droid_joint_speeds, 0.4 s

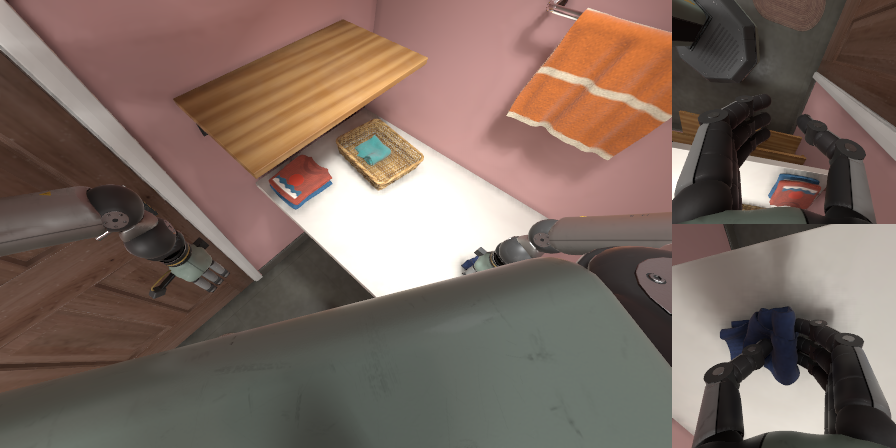R joints 69 89 -131 108 -28 -24 -17, 239 -529 24, 6 -13 -99, -44 89 -15, 24, tips 0 -22 144, 23 18 147, 0 19 147, -23 18 147. L joints 95 56 -123 125 -64 -14 19, 382 269 167, 1 0 -100, 73 68 1, 30, tips 0 24 145, 23 -23 146, 0 -23 147, -23 -23 147. Torso joints 885. Base. Camera 116 -15 794, 47 -11 -88, -24 -97 0

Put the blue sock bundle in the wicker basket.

[0.00, 0.00, 0.01, -0.03, -0.01, 0.03, -0.01, 0.98, 0.000, 0.005, 0.000, 0.000, -0.014, 0.000, 0.000, -0.013, 0.001, 0.000, -0.014, 0.001, 0.00, 0.00, 0.00, 0.00, 0.00, 0.00, 0.00, 0.76, 0.000, 0.000, 0.000, 0.000, 0.000, 0.000, 0.000, 0.000, 0.000, 0.000, 0.000, 0.000, 0.000, 0.000, 0.000, 0.000]
